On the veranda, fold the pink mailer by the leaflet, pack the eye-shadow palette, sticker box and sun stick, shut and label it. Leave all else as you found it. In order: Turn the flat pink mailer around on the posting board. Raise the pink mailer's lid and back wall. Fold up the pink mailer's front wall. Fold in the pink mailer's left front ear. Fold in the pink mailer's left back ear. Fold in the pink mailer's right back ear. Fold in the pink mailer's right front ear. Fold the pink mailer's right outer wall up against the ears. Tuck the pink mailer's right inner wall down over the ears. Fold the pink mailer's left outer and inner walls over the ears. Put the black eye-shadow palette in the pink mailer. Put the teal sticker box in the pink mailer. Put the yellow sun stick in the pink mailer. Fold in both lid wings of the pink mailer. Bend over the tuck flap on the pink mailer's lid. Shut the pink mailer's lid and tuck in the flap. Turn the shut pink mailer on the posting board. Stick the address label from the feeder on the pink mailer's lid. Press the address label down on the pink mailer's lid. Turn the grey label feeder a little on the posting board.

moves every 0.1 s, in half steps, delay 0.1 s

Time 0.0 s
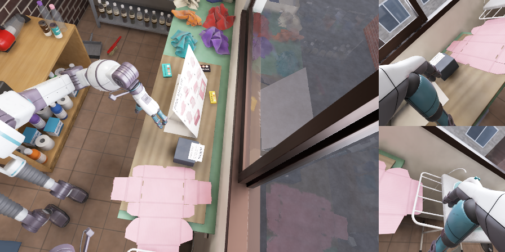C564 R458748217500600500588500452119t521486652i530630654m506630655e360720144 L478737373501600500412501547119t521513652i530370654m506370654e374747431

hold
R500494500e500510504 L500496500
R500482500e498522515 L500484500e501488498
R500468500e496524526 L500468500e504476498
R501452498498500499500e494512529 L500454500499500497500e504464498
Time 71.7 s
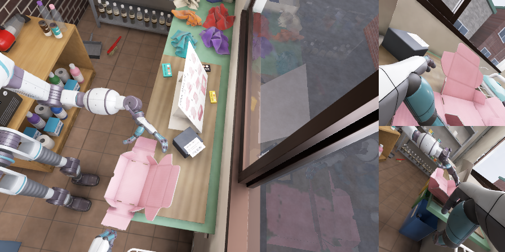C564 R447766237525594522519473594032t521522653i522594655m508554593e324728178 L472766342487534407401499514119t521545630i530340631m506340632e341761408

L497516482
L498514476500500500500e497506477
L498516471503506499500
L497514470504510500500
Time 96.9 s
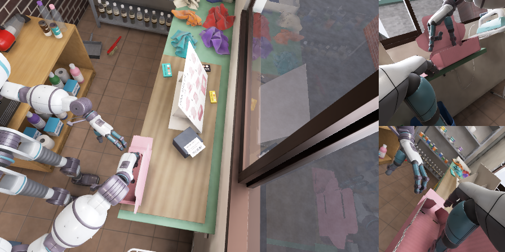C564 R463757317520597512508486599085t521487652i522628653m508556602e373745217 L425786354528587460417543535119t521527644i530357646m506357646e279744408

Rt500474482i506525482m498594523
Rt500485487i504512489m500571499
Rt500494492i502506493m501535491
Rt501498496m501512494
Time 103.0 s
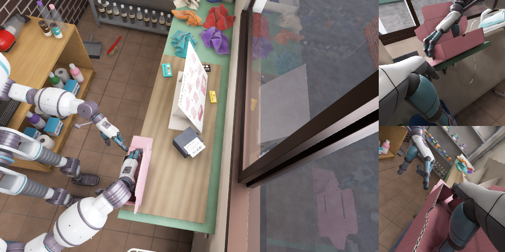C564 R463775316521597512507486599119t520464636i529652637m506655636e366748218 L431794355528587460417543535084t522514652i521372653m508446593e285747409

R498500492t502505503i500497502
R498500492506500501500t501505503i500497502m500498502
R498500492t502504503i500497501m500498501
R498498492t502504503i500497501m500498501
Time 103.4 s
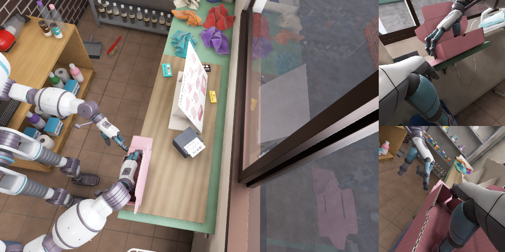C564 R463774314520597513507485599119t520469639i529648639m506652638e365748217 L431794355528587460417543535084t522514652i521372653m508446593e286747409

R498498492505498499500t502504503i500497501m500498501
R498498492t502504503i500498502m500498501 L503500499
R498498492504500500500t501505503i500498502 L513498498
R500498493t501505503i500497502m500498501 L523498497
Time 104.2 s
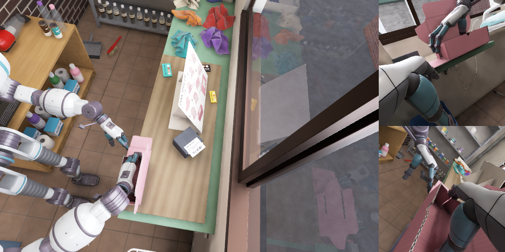C564 R462772312521597515506483598119t521475645i529641643m506647641e364747214 L438793354528587460417543535084t522514652i521372653m508446593e292751408

Ri500495503
Rt501510503i501496502m500497502
Rt501510503i501496503m500496502
Rt501510503i500496503
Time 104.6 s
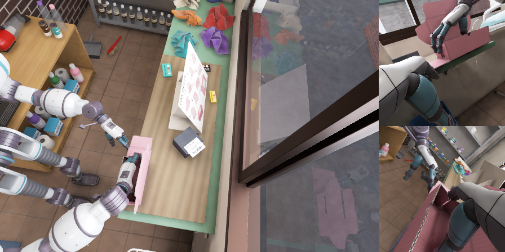C564 R462772311521597515507484598119t521480647i529636646m506642644e364747214 L437793354528587460417543535084t522514652i521372653m508446593e292751408

Rt501511503i500496503m500496503
Rt501511503i500495502m500496502
Rt501512504i500495502m500496503
Rt501512503i500495502m500496502
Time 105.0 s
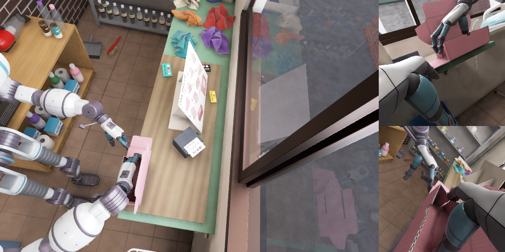C564 R462771311521597514507484599119t520484648i529632649m506639647e365747214 L437793354528587460417543535084t522514652i521372653m508446593e291751408

Rt501511503m500496502
Rt502511503i500496502m500496502
Rt502510503
Rt502510503i500496502m500497502
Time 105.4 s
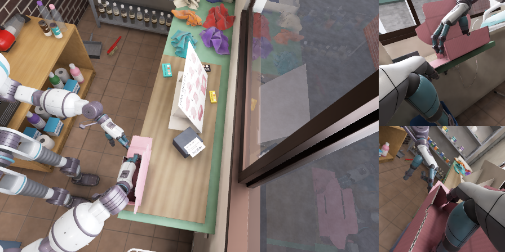C564 R462771311521597514507485599119t519489650i529628651m506635649e365747214 L437793354528587460417543535084t522514652i521372653m508446593e291751408

Rt502510503m500496502
Rt502513505i501492505m500491505
Rt502507503i501496503m500494504
Rt502502501i501499501m500497502
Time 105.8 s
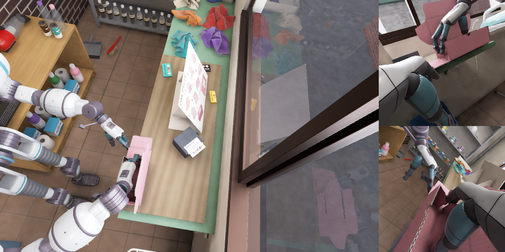C564 R462771312521597513507485599111t519495653i529624655m506629654e365746214 L437793355528587460417543535084t522514652i521372653m508446593e291751408

Rt503500501i500501500m500498501
Rt503503502i500497501m500493501
Rt503502501i500496501
Rt503501500m500495500
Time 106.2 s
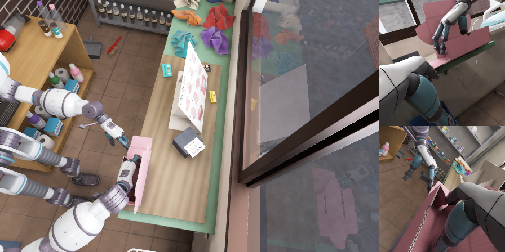C564 R462771312521597514507485599108t519495654i529622656m506625655e365747214 L437793355528587460417543535084t522514652i521372653m508446593e291751408

Rt503500500i501500500m500498500
hold
Rt503500500i500501499
Rt503499500
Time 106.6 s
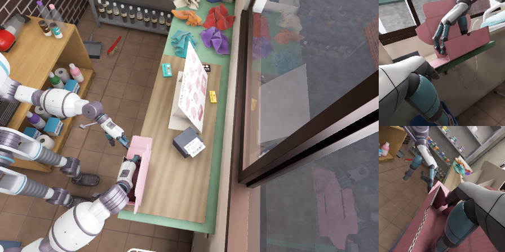C564 R462771312521597513507485599108t519494654i530622655m506624654e365747214 L437793355528587460417543535084t522514652i521372653m508446593e291751408

hold
hold
hold
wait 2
R502520497 L502486504500504500500
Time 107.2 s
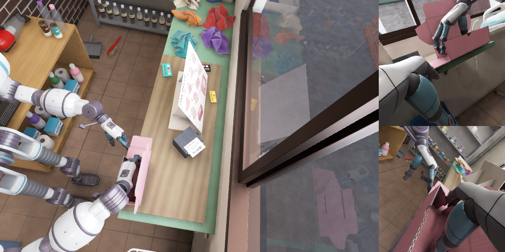C564 R462771312521597513507485599109t519494654i529623655m506624654e365747214 L437793355528587460417543535084t522514652i521372653m508446593e292751408

R501522494509498501500t503499500m499500500 L503470506500506500500e508496521
R500516488521496501500t503496499i501503499m500503499 L506458506501508498500e512496523
R498508485533494499500t503490497i501508497m500508498 L506454501502510497500e511496525
R498504480540492498500t503488496i500511497m500510498 L506454494504510493500
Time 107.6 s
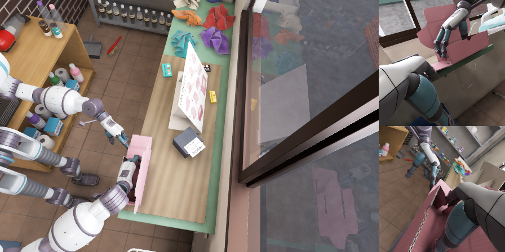C564 R462770312521596519506480598111t518494653i530625654m506626654e362747213 L438787356527587459419543539084t522514652i521373654m508446593e294750413

R498502480543492498500t504486495i500509497m500508498 L505458487505510491500i501496499
R497502482543492498500t504485495i500506498m500505498 L505462480508510491500i501495498
R496502486540492498500t506487496 L506466478510514492500
R498508492528494500500t506489496i501500500m500501500 L509470477512518491500i501495499
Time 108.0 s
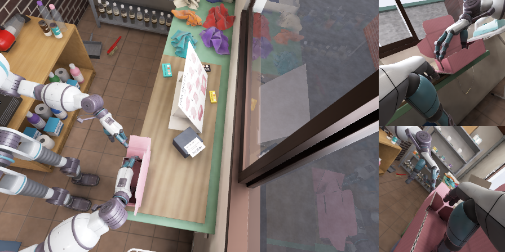C564 R461766309522588541500458591119t517485650i530636650m506636651e356748212 L438778353529587461425546547084t522514652i522372653m508446593e296749417

Rt507489497i500499501m500499501 L513474478516524489500
R501518498t509488497 L514480476518528490500
Rt509488497i500499500m500499500 L516484477517528491500e561500543
Rt510488496 L509492485509518496500i500498499e539500525
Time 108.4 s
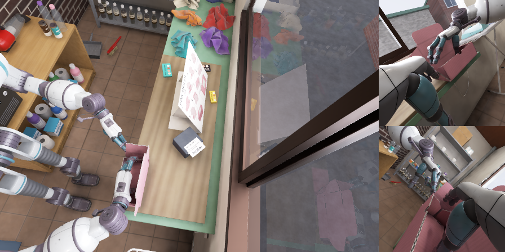C564 R461765309522586547498452588119t518484650i530636651m506636652e355749212 L440773349529589466438545564086t522514652i522370652m508446593e307749425

L504500493503506499500
Rt510487495 L498506503494492503500
Rt510486495 L493510512487480506500
Rt511486495 L489514519485476510500
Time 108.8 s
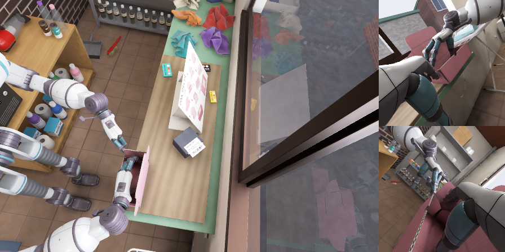C564 R461765309522586547497453588119t519484650i530635651m506636651e355749212 L441773348529589466438545564084t522514652i521372653m508446593e305749423

Rt507491497i500498501m500499501 L491520520485476510500
R500522496510504503500t504498500i500499501m500501500 L494530522485478510500i501495498
R501522491510506503500t503499500i500498501m500499500 L494536526486480508500i501494498
R501524491509506501500t503503501i500495502m500497501 L478532529491488507500i500496499e454486491
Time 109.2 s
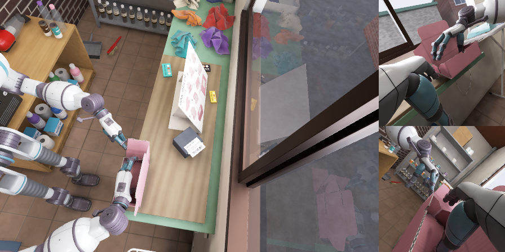C564 R461765308522586547499452588119t518486650i530634651m506636652e354749212 L438778353529587460425546548084t522514652i522372653m508446593e296749417

R501524494509506501500t504502501i500494502m500496501 L463520531t499494502i499503501e456472516
R502524497511506502500t504505501i500492502m500495501 L470510531503508499500t499491501i499509502e477468547
R502522497511504502500t505501501i500496501m500497501 L487502530505516496500t500488501i500511502
R504524498511504502500t505511504i500489503m500488502 L502498529508520495500t500489500i500509501
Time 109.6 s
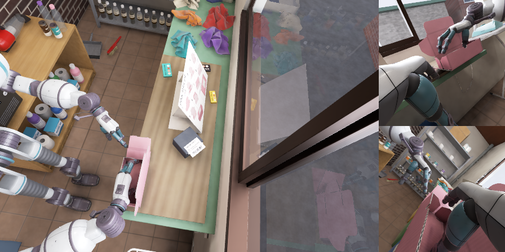C564 R461766306525585546503452588114t516494652i530626654m506631653e351749211 L432781359528587459425546547075t521506653i521377654m508446593e291743425

R504524498508504502500t506499502i500496501m500502501 L507496527508520495500t500490500i500509500
R501524498508504502500m500501501 L510494527508520495500t500490500i500509500
R501524498511504502500t505495499i500500499m500501500 L513494526508520495500t500489500i500510500
R502524497511504502500t505496499i500498500m500495500 L517490526508520495500t500489500i500510500
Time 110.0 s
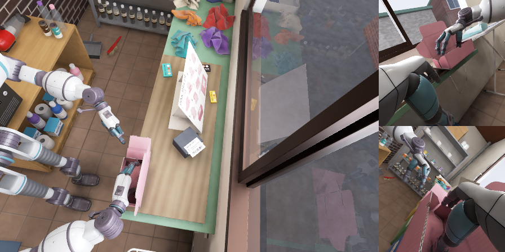C564 R461766305526585545506452588103t516501654i530621655m506629655e349750210 L433780365526588460434546560055t521493653i522389655m508446593e298738438

R503526495509506501500t506497499i500497500m500494500 L521490524508520495500t500490500i500510500
R504526498509506501500t506496499i500497500m500495500 L523488523508518495500t500491500i500510500
R502524497509504501500t506497499i500496500m500494500 L526488522508518495500t500501500i500501500
R502524497509504501500t505496500i500496500m500495500 L529486522506520497500t500496500i500506500m500500498
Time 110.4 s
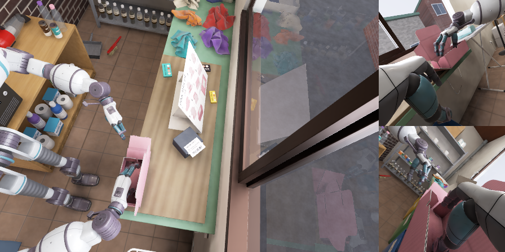C564 R462767303529585544510451587092t516507653i530617655m506622654e347750210 L437777370524589462445545570037t521481653i522402655m508446593e307735446

R502524497508504502500t505496500i500496500m500495500 L530486520508520498500t500500499i500503500m500500501
R501524498505506503500t505495500i500496500m500495500 L531484518508520495500t500496500i500504500m500500501
R503524499503508502500t505496500i500496500m500495500 L532486517508520495500t500496500i500505500m501500500
R502522501502508501500t505495500i500496500m500495500 L535486516508520495500t500500501i500501500m500499500
